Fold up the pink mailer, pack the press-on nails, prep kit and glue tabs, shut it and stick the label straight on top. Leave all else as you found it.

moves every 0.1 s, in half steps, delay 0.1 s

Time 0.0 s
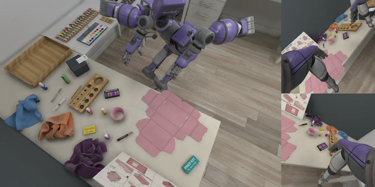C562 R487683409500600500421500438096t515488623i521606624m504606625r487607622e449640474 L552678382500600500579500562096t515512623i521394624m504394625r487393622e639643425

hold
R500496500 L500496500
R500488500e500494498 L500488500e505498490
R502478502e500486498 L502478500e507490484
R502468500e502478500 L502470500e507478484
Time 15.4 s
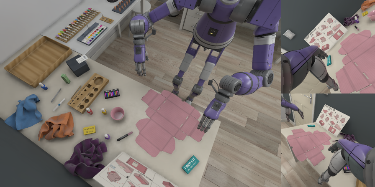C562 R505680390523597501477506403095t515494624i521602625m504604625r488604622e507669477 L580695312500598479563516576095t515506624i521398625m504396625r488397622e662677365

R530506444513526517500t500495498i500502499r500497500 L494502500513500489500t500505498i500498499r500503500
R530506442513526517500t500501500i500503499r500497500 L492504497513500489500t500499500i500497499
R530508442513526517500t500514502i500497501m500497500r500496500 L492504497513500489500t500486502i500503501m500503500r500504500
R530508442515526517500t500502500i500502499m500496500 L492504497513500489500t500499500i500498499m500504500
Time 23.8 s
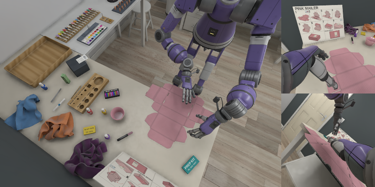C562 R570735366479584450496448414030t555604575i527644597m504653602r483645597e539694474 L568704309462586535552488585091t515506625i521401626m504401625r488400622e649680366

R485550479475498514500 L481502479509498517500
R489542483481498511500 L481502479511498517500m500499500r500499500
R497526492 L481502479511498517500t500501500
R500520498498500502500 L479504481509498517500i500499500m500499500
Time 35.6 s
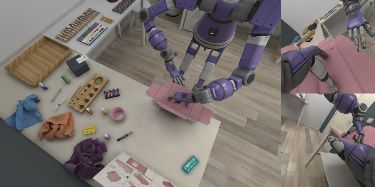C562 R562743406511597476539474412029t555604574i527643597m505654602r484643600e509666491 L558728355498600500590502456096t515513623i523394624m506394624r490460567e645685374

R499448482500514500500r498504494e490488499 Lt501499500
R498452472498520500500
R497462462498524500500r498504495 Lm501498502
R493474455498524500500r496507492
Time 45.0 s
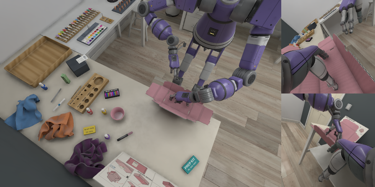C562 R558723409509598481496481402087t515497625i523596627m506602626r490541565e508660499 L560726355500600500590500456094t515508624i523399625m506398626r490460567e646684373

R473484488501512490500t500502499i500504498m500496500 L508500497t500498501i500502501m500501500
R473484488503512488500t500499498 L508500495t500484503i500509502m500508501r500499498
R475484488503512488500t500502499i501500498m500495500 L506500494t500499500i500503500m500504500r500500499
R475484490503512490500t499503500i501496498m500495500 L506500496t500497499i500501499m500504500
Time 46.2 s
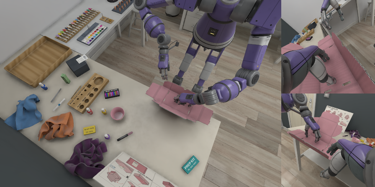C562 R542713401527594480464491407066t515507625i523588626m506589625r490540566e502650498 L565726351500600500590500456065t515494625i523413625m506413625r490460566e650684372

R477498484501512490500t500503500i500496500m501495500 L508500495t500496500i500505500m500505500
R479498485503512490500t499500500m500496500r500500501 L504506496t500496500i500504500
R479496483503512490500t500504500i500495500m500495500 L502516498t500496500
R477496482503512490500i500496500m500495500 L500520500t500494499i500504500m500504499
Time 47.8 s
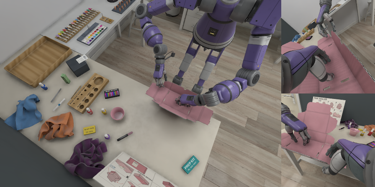C562 R537723388538590477448500414039t515521624i523575625m506576625r490540566e505663489 L566727350500600500590500456042t515480624i524424625m506423625r490459561e650684372

R479500451r500500501 Lr500500502
R489498449t500497500 Li500497501r500500502
R503500448
R517500453 Lt500505501
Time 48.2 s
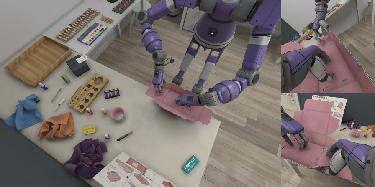C562 R535724377537590477448500414043t514517624i523575625m506575625r490540566e506667480 L566727350500600500590500456043t515481623i524424625m506422624r490459563e650684372

R531500460t501502500
R536500466i500501500
R503502492t502501501e499500492
R457500521t503500501i500502500m500501500
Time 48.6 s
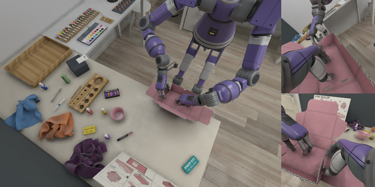C562 R540724369537590477448500414043t513517624i523575625m506575625r490540566e510672472 L566727350500600500590500456043t515481623i524424625m506421625r490459564e650684372

R432502534t503499501i500501500
R426502529t501498500i500502500m500502500
R425500511t499498499m500503500
R428500491m500502500
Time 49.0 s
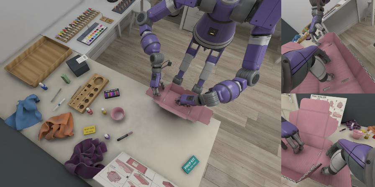C562 R528724374537590477448500414044t516517625i523577625m506576625r490540566e505665478 L566727350500600500590500456043t515481624i524424625m506421625r490459564e650684372

R440502466t499498500i500502500m500502500
R456500445
R489500451t500499500
R520500467
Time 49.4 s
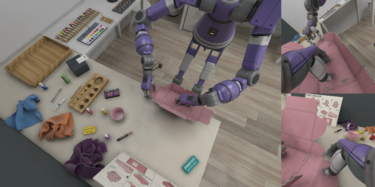C562 R515724368538590477448500414049t515514625i524579625m506579625r490540566e502662472 L566727350500600500590500455043t515481624i524424625m506421625r490459564e650684372

R536500476e509514479
R537500480 L504518500
R534500500
R526502526
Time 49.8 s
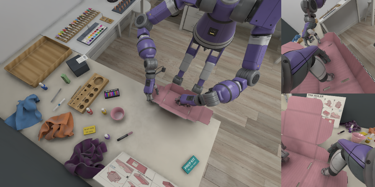C562 R521724362537590477448500414050t515514624i524579625m506579625r490540566e504665467 L566727350500600500590500455043t515481624i524424625m506421625r490459564e650684372

R526502534
R532502530i500499500
R539502523i500498500
R541502515t500499500m500501500
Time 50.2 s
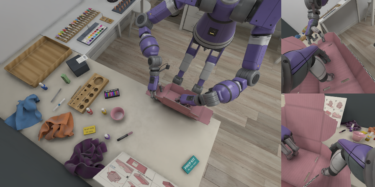C562 R528724368537590477448499415051t515514624i524582625m506579625r490540566e505667472 L566727350500600500590500455044t515481624i524425625m506421625r490459564e650684372

R544502503
R543502491t500497500i500499500m500503500
R537500482t501496500i501500500m500503500
R533502480m500502500
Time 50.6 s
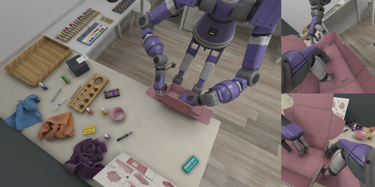C562 R537724370537590477448499415052t514514624i523581625m506580625r490540566e508671473 L566727350500600500590500455044t515481624i524425625m506421625r490459564e650684372

R529502480t501493500i501505500m500504500
R527500482t502493500e507510478
R517500487t503493500i500506500
hold
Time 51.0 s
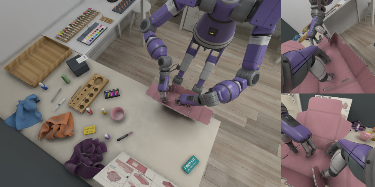C562 R543724366537590477448500415060t514509624i524584625m506585625r490540566e511674469 L566727351500600500590500455044t515481624i524425625m506421625r490459564e650684372

Ri500503500
hold
Rt501499501
hold
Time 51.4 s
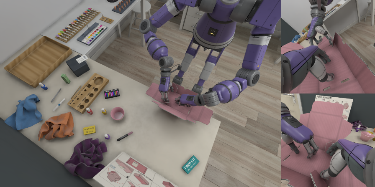C562 R544724365537590477448500414065t516506624i524586625m506585625r490540566e511674468 L566727350500600500590500455044t515481624i524424625m506421625r490459564e650684372

Rt501500501
Rt500505500i500499500m500498500
R483498509t500517499i499492500m500492499r500500498
R450494533t501532495i499484499m500485497r500500497
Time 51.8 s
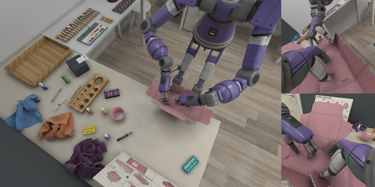C562 R544724365537590477448500414064t516507625i524586625m506585625r490540566e511674468 L566727350500600500590500455044t515481624i524424625m506421625r490459564e650684372

R431478550t502539489i498479497m499481495
R441450550t499492500i500502500m500503501r500500502
R465434540500496500500t498477503i501510501m500510503 L504510500
R484430529502488504500t498471505i501514501m501514503 L504496500
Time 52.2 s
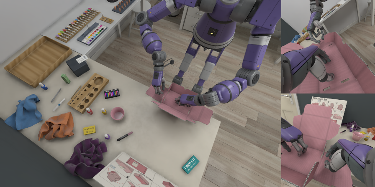C562 R532718375537590477448499415014t517540619i522569624m506569622r490540564e504664478 L566727351500600500590500455044t515481624i524425625m506421625r490459564e650684372

R497442516501480510500t499492501i501501500m500501501 L504468502
R508464505501472514500t500496500i500502500m500502500 L504426506t500502500i500498500r500501502
R516484497501468514500i500501500 L516414505500492500500
R516490493501468514500t500498500m500502500 L532432500504478498500
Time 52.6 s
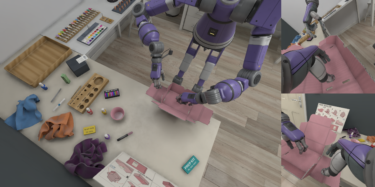C562 R531706379534592482461497408051t515514624i524580625m506580625r490540566e499655481 L567719351500600500590500456050t515485624i524421626m506420625r490459564e652683370

R516492493501468514500 L544456495506470498500e542504509
R519494491501468514500 L549470491506466498500
R519496491501468516500i500499500m500499500e494492472 L547480491506464498500
R519494491501468516500 L545486491506464498500
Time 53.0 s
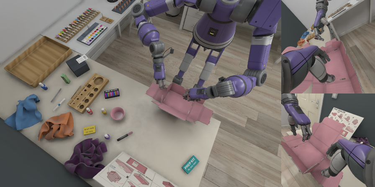C562 R534704378526596490485494401055t515512624i524582625m506582625r490540566e498653477 L576708350501600503597500475051t515486624i523420625m506420625r490460566e660683371

R518494493501468514500t500501500 L543490491508464501500
R518494493501468514500 L536494494510464503500
R519494491501468516500 L532498496510466503500t500499500i500501500m500501500
R519496491501468516500 L530504498510466505500
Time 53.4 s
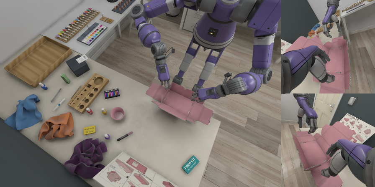C562 R538703376517599496511494401054t515512624i524581625m506581625r490540566e497652471 L585705349498600509600501503051t515486624i523420625m506420625r490460566e670684375

R519498489501466514500t500501500i500499500m500499500 L528508500512466505500
R519498489501466512500 L526508502512466505500
R519498485499466510500 L526508502512466507500
R519502481499466510500 L526510502512466507500
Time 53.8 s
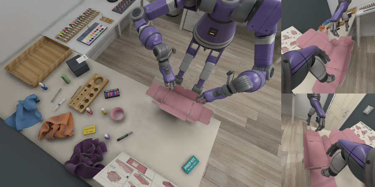C562 R542702374506600499536497407053t515513624i524581625m506581625r490540566e497652464 L591706349491598516596504529049t515485624i523421625m506421625r490460566e677686382

R520506477499466508500 L524510502512466505500e517514545
R518512471500466504500 L524510502512466505500e513514547
R516516465500464502500 L526512502512466507500e515512549
R516518463500464500500 L526512502512466507500
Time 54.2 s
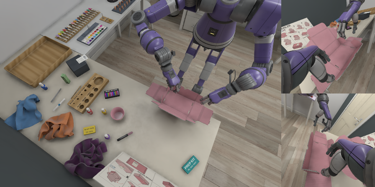C562 R546703369500600500559500419052t515513624i524581625m506581625r490540566e498652454 L596708350482596521584504553049t515485624i523421625m506421625r490460566e682689392

R518528465500466500500 L524510502512466507500
R516548469500470500500 L524510502510468507500
R511570479500478500500e526526466 L524510504510468507500
R505590490e525532484 L524510504512466505500
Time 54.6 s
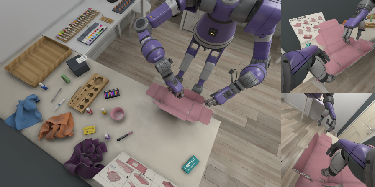C562 R550711361500600500578500437052t515513624i524581625m506581625r490540566e503656443 L601710350470593523567503574049t515485624i523421625m506421625r490460566e685691404

R500584498 L520508503510472505500
R500550502
R500528500 L502502500502498500500
R500518500
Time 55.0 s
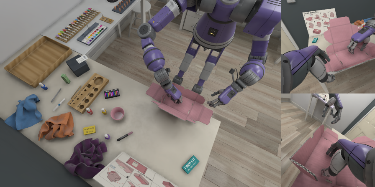C562 R550726360501600500581500441052t515513624i524581625m506581625r490540566e508662440 L605711351463590523552500585049t515485624i523421625m506421625r490460566e685692412

R498520502
hold
Rm500502501
Rt499503501
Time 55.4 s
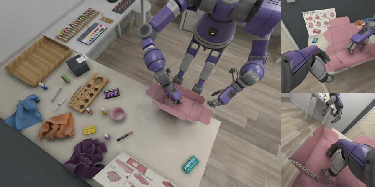C562 R551727360500600500580500441053t515511624i524580625m506579625r490540566e509662440 L605711351463590523552500585049t515485624i523421625m506421625r490460566e685692412

Rm500503501
hold
Rt499503500i500501501m500503501
Rt499504500m500504501 L498500496
L496500496
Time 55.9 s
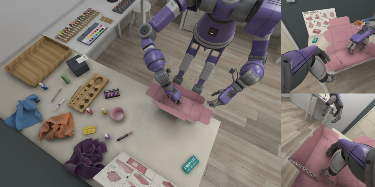C562 R550727360500600500580500441053t516512625i524580625m507579625r490540566e509662440 L605711351463590523553500585049t515485624i523421625m506421625r490460566e685692412

R498520504500500500500m499504501
Rt498504500
hold
Ri500501500
Lt500504501i500493500m500498501r500500501
Rt498505500m500502501 Lt500520500i500477496m500485499r499499512
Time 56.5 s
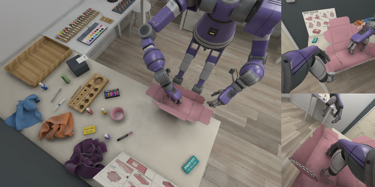C562 R550727360500600500580499441053t516512625i524580626m506581625r490540566e508662440 L605711351463590523553500585049t515485624i523421625m506421625r490460566e684692411

Lt499537493i499460488m499470495r497478540
Lt498542485i498461485m498456485r496435546
Lt500533482i498472486m498467487r497416527
Rt497505499 Li498485491r500434503
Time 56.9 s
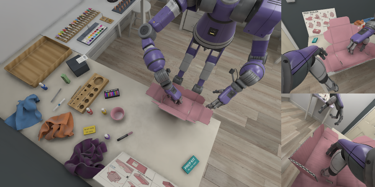C562 R550727360500600499580500441053t516512625i524580626m506581625r490540566e508662440 L605711351463590523553500585096t514518620i523385616m505393621r488442605e684692411

Ri500501499 Lt501506494m500490494
Rt497506499m501502500 Lt501502498m500494496r501486492
Rm501501501 Lt500498502i500503503m500500501r500496499
Lt500498501i500503502m500502501
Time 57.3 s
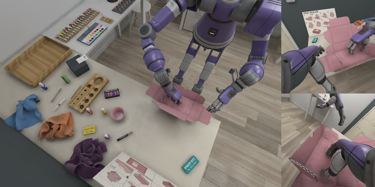C562 R550727360500600499580499441054t516512624i524581625m506581625r490540566e508662440 L605711351463590523553500585096t515536607i521370608m504371609r487375608e684692411

Ri500499501 Lt500491506i500508505m500505503
L500502498t500498502i500502501m499500500
Rt496507500 Lt500493505i500506503m500502501r500505503
Lt500503498i501500500m500500501r500502502
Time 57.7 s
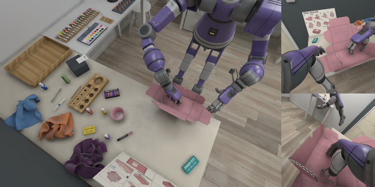C562 R550727359500600499580499440053t515513624i524581625m507581625r490540566e508662440 L605711351463590523553500585096t515530611i521376612m504374611r487373608e684692411

Lt500498502i500501501m500502502r500504503
Lt500490506i500505503m500503502
Rt499503500m500501501 Lt500501500i500499500m500501501
Lt500499501i500499500m500501500
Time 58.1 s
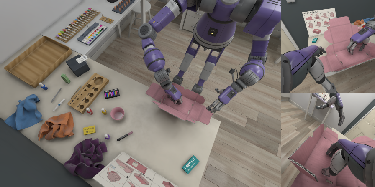C562 R550727359500600499580499440050t514515624i524580626m507581625r490540566e508662440 L605711351463590523553500585096t515528613i521378613m504375613r487377611e684692411

Lt500489505i500506503m500505502
Rt499502501 Lt500500501i500499500m500500501
Rt500502501 Lt500490504i500507503m500504502
Rt500501501 Lt500508496i500497499m500499501
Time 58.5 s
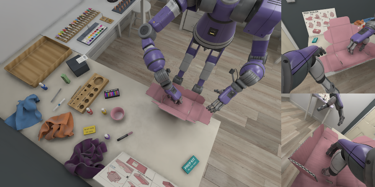C562 R550727359500600499580499440050t514515624i524580626m507581625r490540566e508662440 L605711351463590523553500585096t515520618i521382615m504379614r487378612e684692411

Ri499500499 Lt500504498i500500501m500501502r500502502
Lt500504499i500496499m500498500r500504503
Rt501500500 L498502498t500489505i500505502m500503501
Lt500498501i500502501m500502501
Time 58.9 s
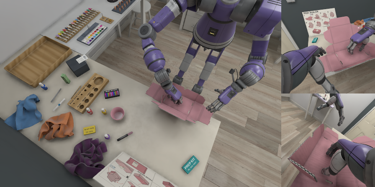C562 R550727359500600499580500441050t514515625i523580625m507580625r490540566e509662440 L605711351463590523553500585096t515525616i521380615m504378616r487379613e684692411

Rt501499500i501500501m499502501 Lt500490504i500507504m500505502
Rt501499500 Lt501482505i500511505m500507502
Lt500504498i500498499m500499500
Rt501498500 Lt500499500i500501500m500501501
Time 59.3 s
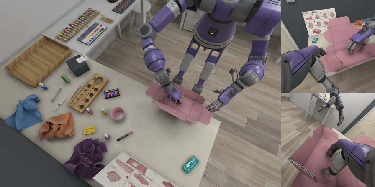C562 R551727359500600499581500441050t514515625i524580625m506580625r490540566e509662440 L605712350463590523553500585096t515514621i521387619m504383617r487381614e684692411

Lt500514495i500496499m500498501r500502502
Rt502498500 Lt500504499i500501502m500503503r500504503
Ri500501500m500502500 L500502498i500497499m500498500
Lt500493502i500502500m500502500
